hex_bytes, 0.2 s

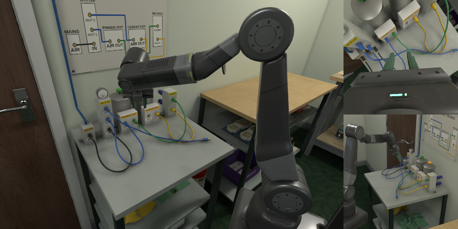R -119 359 721, -6 89 46, 99 1 10, 34. Camera 1398, 2 48 88, 100 -4 0

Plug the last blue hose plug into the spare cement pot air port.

7F49C483972D7EF99BB10
